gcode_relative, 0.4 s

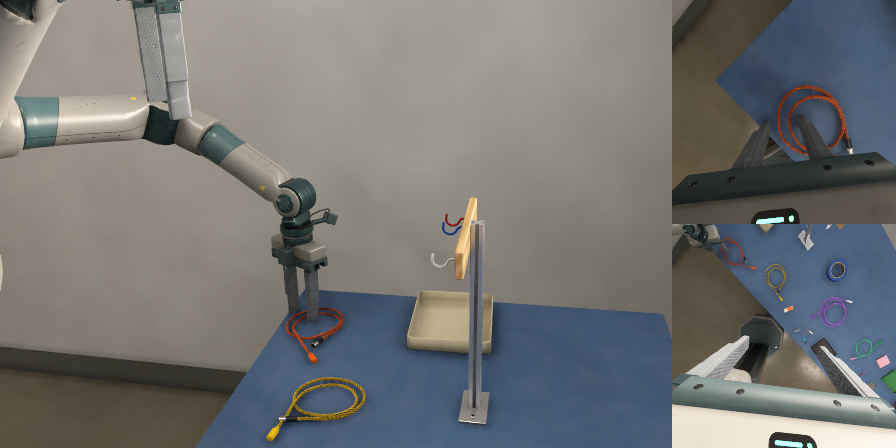R 373 -239 567, 0 0 -100, 0 -100 0, 128. L 678 161 12, 0 0 -100, 31 -95 0, 52. Camera 205 -1125 714, 38 86 -35, 91 -42 -5

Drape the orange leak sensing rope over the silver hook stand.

T2 G91 G1 X0.3 Y-0.2 Z0.2 A0.0 B0.0 C0.0 S8.5
